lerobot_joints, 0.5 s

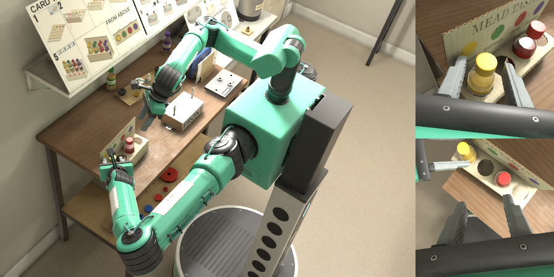R joints 95 -3 -82 104 -102 83 55, 426 212 244, 23 30 -93, 79 -61 0, 46. L joints 62 95 -94 132 -140 5 30, 462 326 105, 68 -56 -48, -64 -77 0, 46. Torso joints 584. Base. Camera -318 1137 1459, 32 -61 -73, -81 -57 13
{"right_j1.pos": 94.6, "right_j2.pos": -3.1, "right_j3.pos": -82.5, "right_j4.pos": 103.9, "right_j5.pos": -102.0, "right_j6.pos": 83.3, "right_j7.pos": 55.4, "right_grip.pos": 42, "left_j1.pos": 62.2, "left_j2.pos": 94.6, "left_j3.pos": -94.1, "left_j4.pos": 132.3, "left_j5.pos": -140.5, "left_j6.pos": 5.1, "left_j7.pos": 30.2, "left_grip.pos": 42, "t1.pos": 583.6, "forward.pos": 0.0, "left.pos": 0.0, "turn_left.pos": 0.0}

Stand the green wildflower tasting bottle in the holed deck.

{"right_j1.pos": 94.0, "right_j2.pos": 2.3, "right_j3.pos": -84.0, "right_j4.pos": 109.3, "right_j5.pos": -106.2, "right_j6.pos": 83.1, "right_j7.pos": 60.7, "right_grip.pos": 42, "left_j1.pos": 40.9, "left_j2.pos": 100.9, "left_j3.pos": -73.5, "left_j4.pos": 134.2, "left_j5.pos": -127.7, "left_j6.pos": 0.5, "left_j7.pos": 19.8, "left_grip.pos": 42, "t1.pos": 583.9, "forward.pos": 0.0, "left.pos": 0.1, "turn_left.pos": 0.0}
